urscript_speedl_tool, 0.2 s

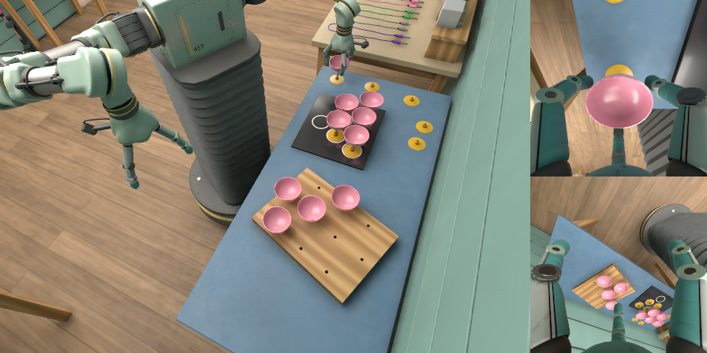R -305 566 433, 0 100 0, 36 0 93, 142, tips 0 -82 147, 71 41 147, -71 41 147. L 248 874 1104, 0 100 0, 7 0 -100, 83, tips 0 50 147, 42 -24 146, -43 -25 147. Base. Camera 952, -6 84 54, 100 8 0

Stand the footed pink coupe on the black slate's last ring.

speedl(in_tool([0.003, -0.004, 0.002, 0.00, 0.00, 0.00]), a=5) # right
rq_move(0) # right
set_thumb([0.000, 0.000, 0.000]) # right
set_index([0.000, 0.000, 0.000]) # right
set_middle([0.000, 0.000, 0.000]) # right
speedl(in_tool([-0.004, 0.002, -0.019, 0.00, 0.00, 0.00]), a=5) # left
rq_move(87) # left
set_thumb([0.000, 0.000, 0.000]) # left
set_index([0.000, 0.000, 0.000]) # left
set_middle([0.000, 0.000, 0.000]) # left
set_base([0.000, 0.000, 0.00])
